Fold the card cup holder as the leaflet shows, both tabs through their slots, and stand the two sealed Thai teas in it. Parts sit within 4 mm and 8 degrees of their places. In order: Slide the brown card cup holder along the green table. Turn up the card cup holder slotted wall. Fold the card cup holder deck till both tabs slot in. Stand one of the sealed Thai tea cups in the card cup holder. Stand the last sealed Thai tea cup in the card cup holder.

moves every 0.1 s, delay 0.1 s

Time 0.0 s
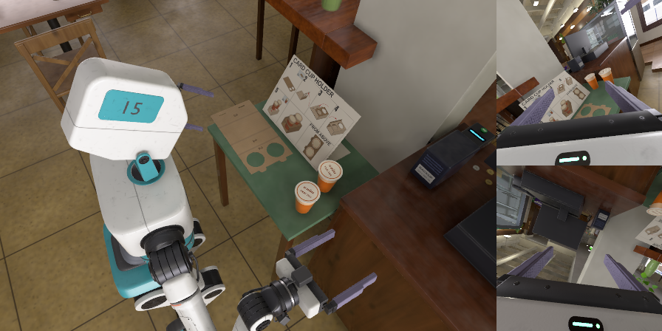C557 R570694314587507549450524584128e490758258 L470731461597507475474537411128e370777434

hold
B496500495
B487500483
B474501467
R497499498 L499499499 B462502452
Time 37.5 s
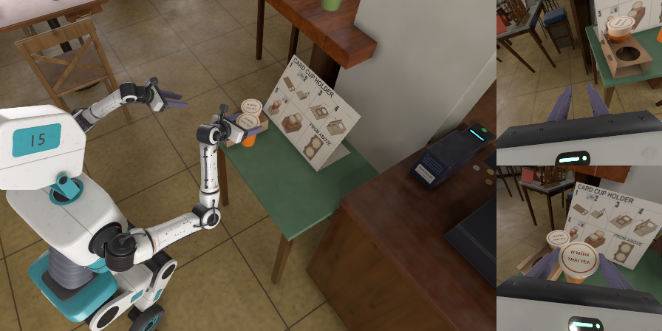C557 R505751470550553568581500441093e468774380 L436770511562564545551510415040e332770480

R472499540501493500500
R477498537501494499500
R482498532501495499500
R486498525500496500500
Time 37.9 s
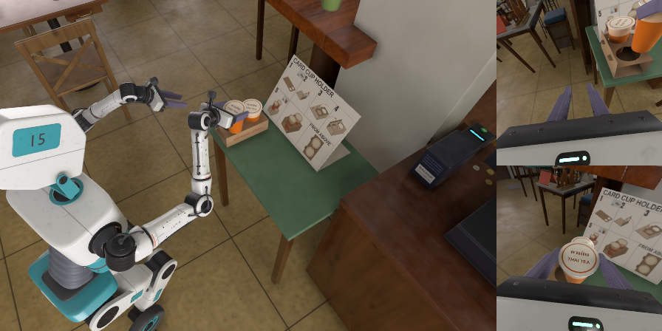C557 R494751488544553573586500449093e461770389 L436770511562564545551510415040e332770480

R492498514
R497498504501499500500
hold
hold
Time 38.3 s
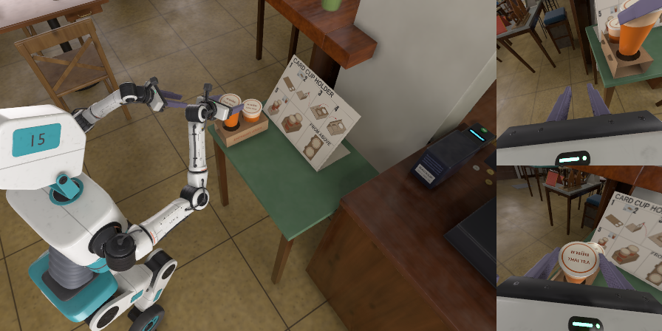C557 R491751493541553574587500451093e460769391 L436770511562564545551510415040e332770480

hold
hold
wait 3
R499510499
R499522498
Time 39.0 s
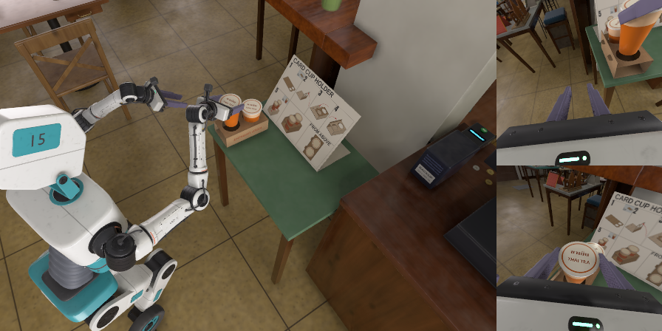C557 R491753493541553574587500451093e460770390 L436770511563564545551510415040e332770480

R500530498
R500529499
R500525500
R499520500e501511493
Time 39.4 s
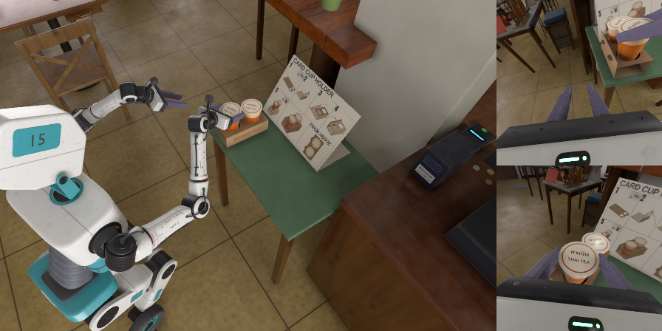C557 R491766493541553574587500451093e459780386 L436770511563564545551510415040e332770480

R499515499
R500511499500500500521
R500505500
hold
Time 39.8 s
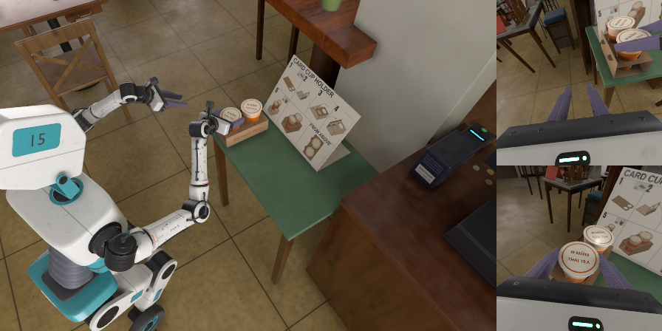C557 R491771493542553574587500451094e460782384 L436769511563564545551510415040e332769480

hold
hold
hold
hold
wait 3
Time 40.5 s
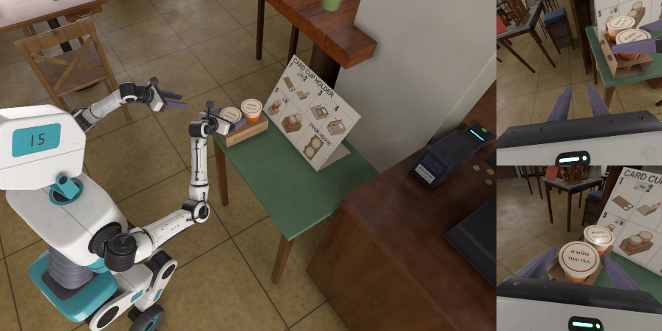C557 R491771493541553574587500451114e460782384 L436770511563564545551510415040e332770480

R500501500
hold
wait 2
R493483487
R485467474
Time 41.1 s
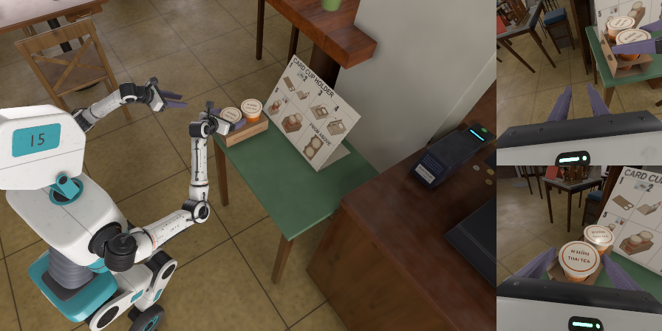C557 R489768490541553574587500451114e460782384 L436770511562564545551510415040e332770480

R481465467
R480471464
R479475462
R480479463
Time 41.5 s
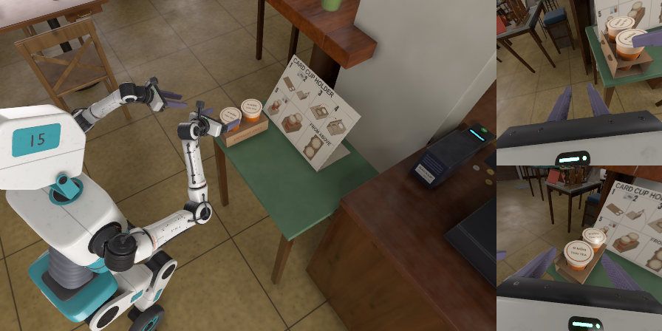C557 R482756477541552574587500451114e462781382 L436770511563564545551510415040e332770480

R488488477
R496496492
hold
hold
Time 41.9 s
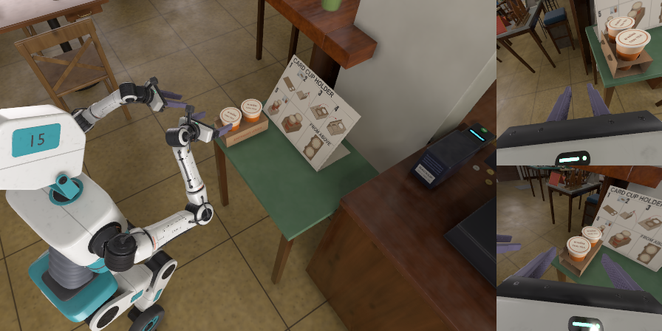C557 R477752469541553574587500451114e463780382 L436770511563564545551510415040e332770480

hold
hold
hold
hold
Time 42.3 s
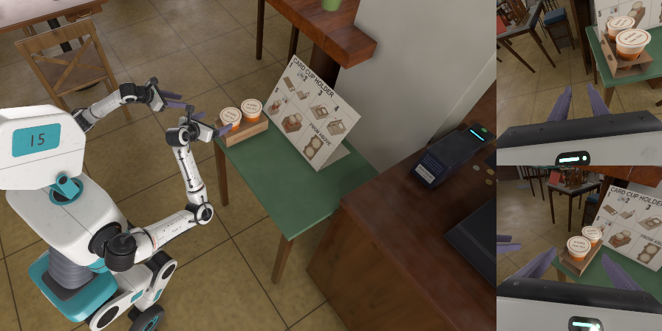C557 R477752469541553574587500451114e463780382 L436769511563564545551510415040e332770480

hold
hold
hold
hold
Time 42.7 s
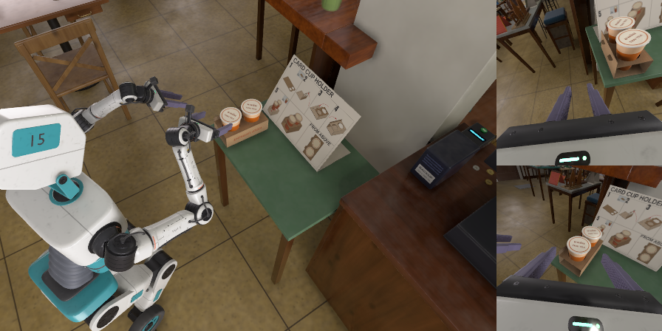C557 R477751469541553574587500451114e463780382 L436769511563564545551510415040e332770480

done
